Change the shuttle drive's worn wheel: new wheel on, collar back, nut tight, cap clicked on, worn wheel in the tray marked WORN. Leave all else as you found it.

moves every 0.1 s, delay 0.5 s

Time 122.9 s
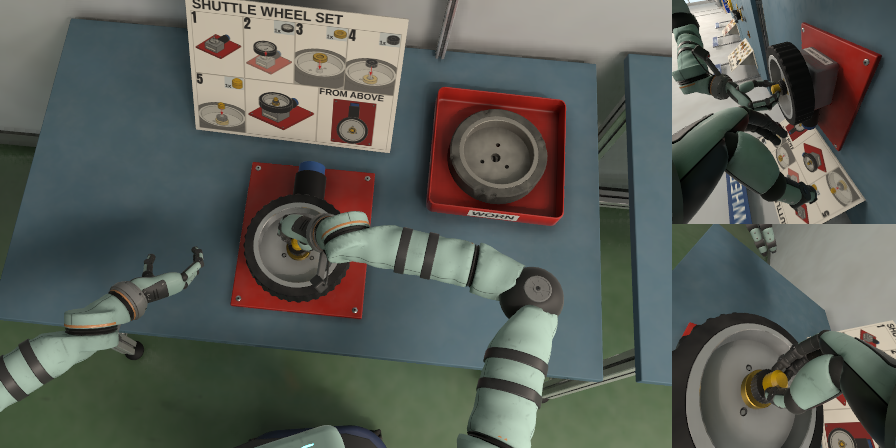C571 R482794347500600500419500559016t513526604i520554606m504554605e571745310 L428783336494557582400500493063t513499604i517422605m504423605e354745252

hold
hold
R501498499t501518494i499490497m500492497
R501499499t500506498i500496499m500497499
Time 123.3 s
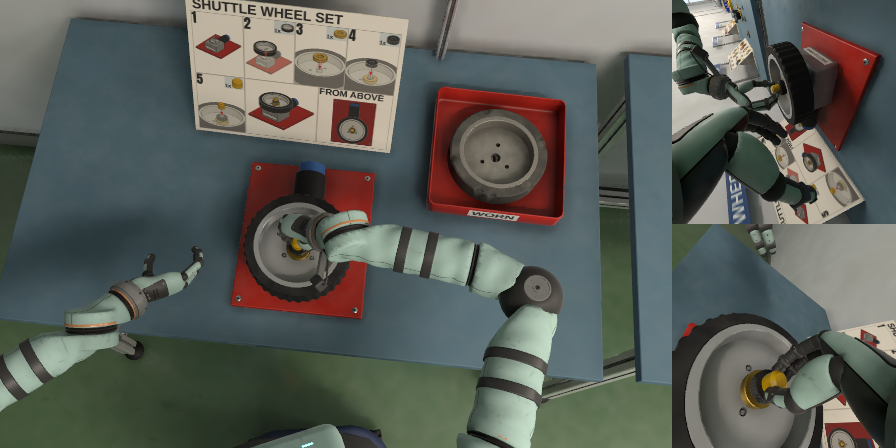C571 R482793347500600499419501559016t513526604i520555606m504554605e571744310 L428783337494557582400500493063t513499604i517422605m504423605e354745252

Rt500499500i500501500m500501500
R501499499t500499500i499502500m500501500
Rt500498500i499502500m500502500
Rt500498500i500502500m500502500
Rt500494500i500505500m500506500
Rt500492500i500507500m500508500
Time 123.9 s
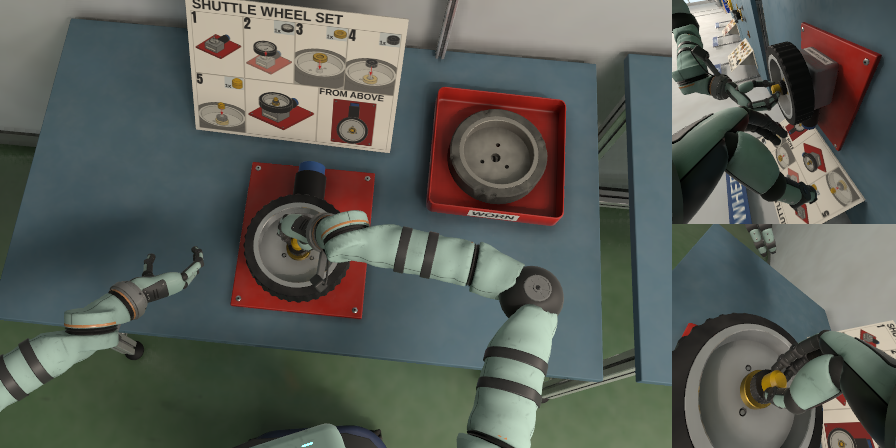C571 R482793347500600500419500559018t513525604i520555606m504555605e571744310 L428783337494557582400500493063t513499604i517422605m504423605e354745252

Rm501505499
Ri500503499
Rm501500500
R501497499
R501488499
R502478498500500501500t500497500i500503500m500503500
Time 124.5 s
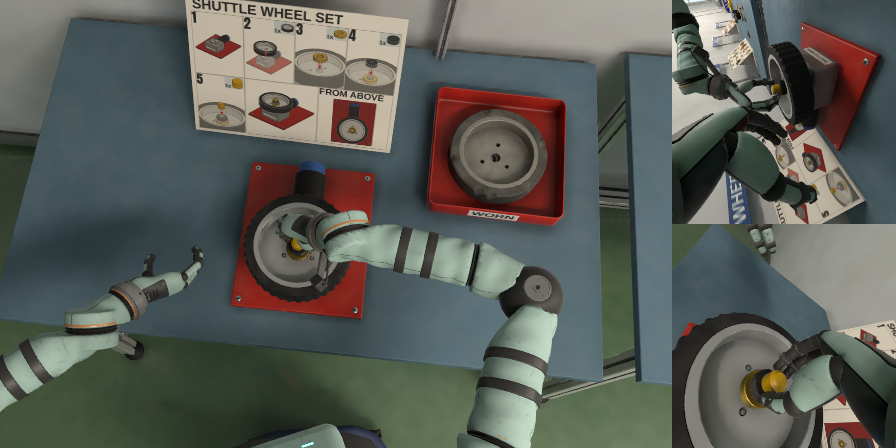C571 R482793347500600500419501559030t513519604i520561606m504561606e571744310 L428783337494557582400500493063t513499604i517422605m504423605e354745252

R508475497498503504500t500491500i500508500m500509500
R514476497495506507500t500486500i500513500m500514500
R519480496493508509500t500483500i500516500m500517500
R522484496492509510500t500485500i500514500m500514500
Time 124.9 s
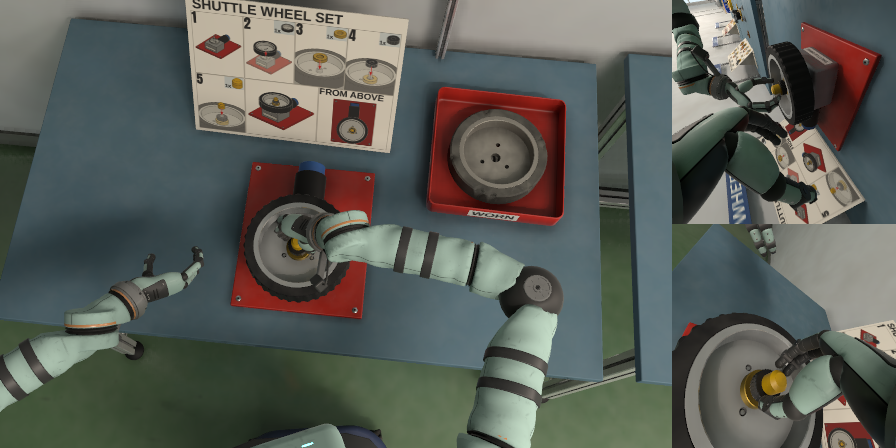C571 R482793347500600500419501559036t513515604i520564605m506563605e571744310 L428783337494557582400500493063t513499604i517422605m504423605e354745252

R523486496492510511500
R522487495492510511500
R522487495491510511500
R522487495491510511500
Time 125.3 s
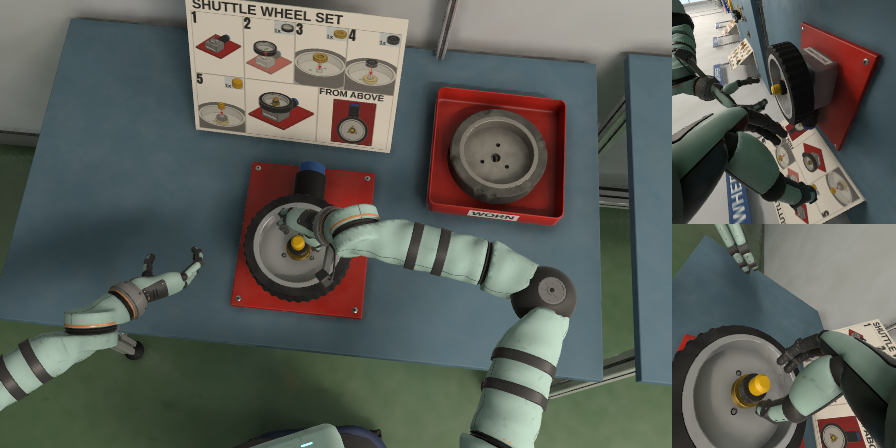C571 R485784347494600496422498563051t513508604i520571605m506571605e575740308 L428783337495557582400501493063t513499604i517422605m504423605e354745252

R522487495492510511500
R522487495492510511500
R522487495491509511500
R522487495491509512500
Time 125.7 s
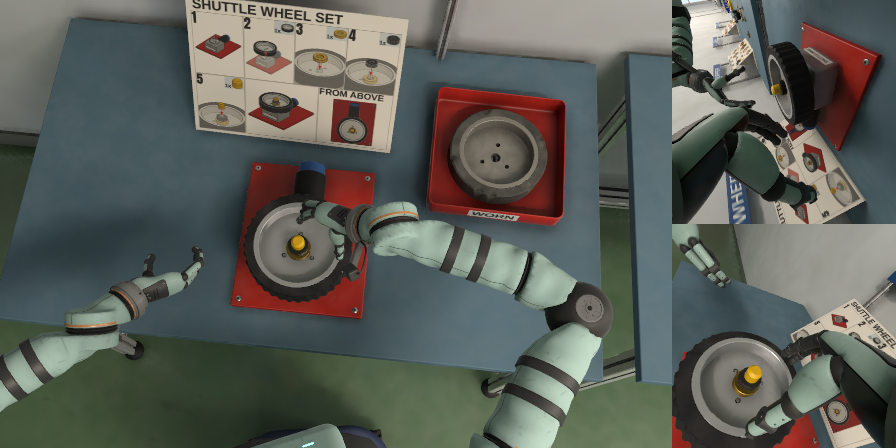C571 R494777345477596487433494574080t513493604i520585605m506585605e587739302 L428783337495557582400500493063t513499604i517422605m504423605e354745252

R522487494492510512500
R521488494492510511500
R518489495492508509500
R515491496494506507500
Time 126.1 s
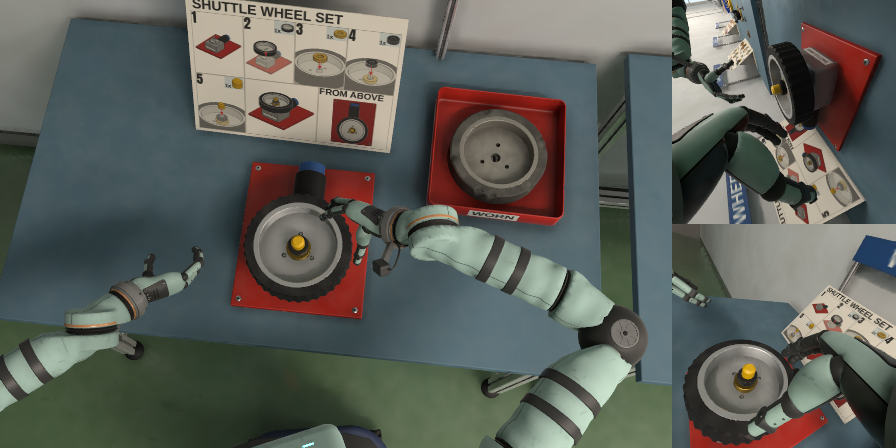C571 R503772343458589480447494585080t513493604i520585605m506585605e597738293 L428783337495557582400500493063t513499604i517422605m504423605e354745252

R508495498497504504500
R502497499
hold
hold
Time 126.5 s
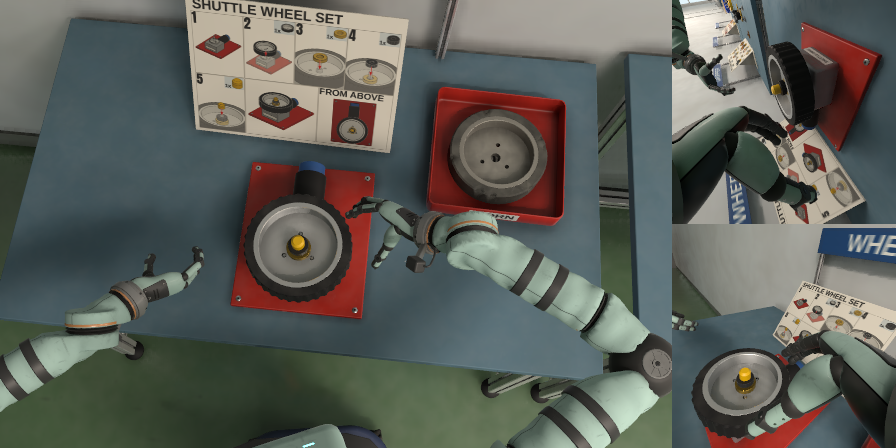C571 R512766341440577478461497592080t513493604i520585605m506585605e606736283 L429783337494557582400500493063t513499604i517422605m504423605e354745252

hold
hold
R500499498
hold
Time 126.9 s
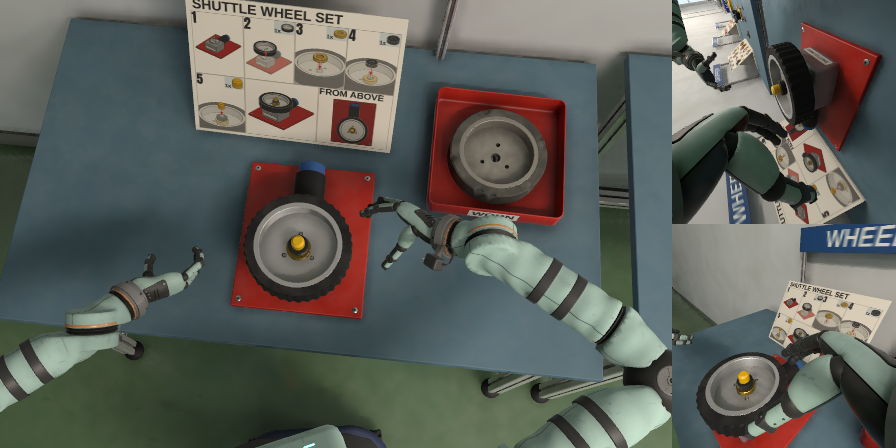C571 R516764340433571478468500595080t513493604i520585605m506585605e608735279 L429783337494557582400500493063t513499604i517422605m504423605e354745252

hold
hold
hold
hold
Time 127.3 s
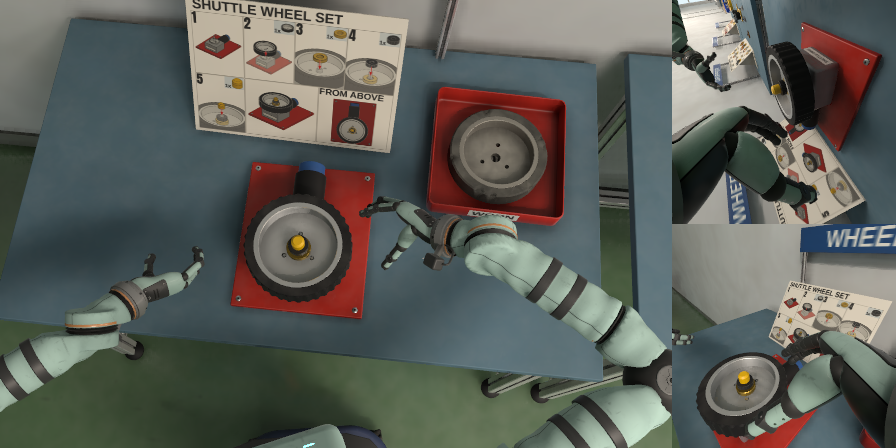C571 R516764340433571477468500595080t513493604i520585605m506585605e608735279 L429783337494557582400500493063t513499604i517422605m504423605e354745252

hold
hold
hold
hold
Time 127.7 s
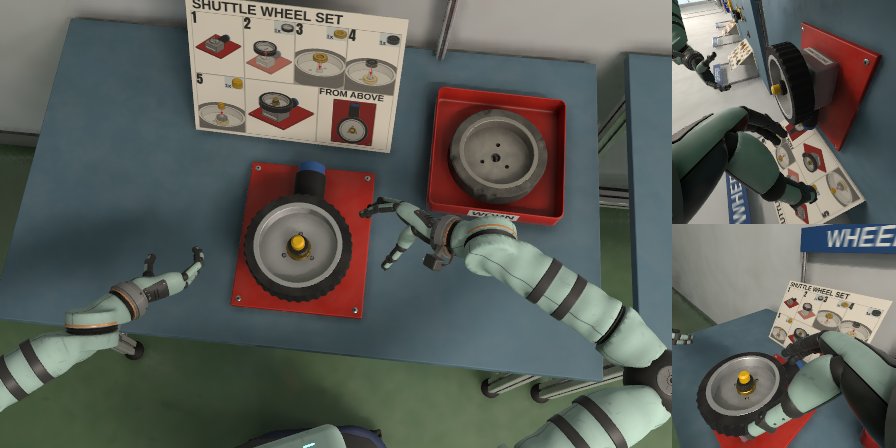C571 R516764340433571477468500595080t513493604i520585605m506585605e608735279 L429783337494557582400500493063t513499604i517422605m504423605e354745252

done
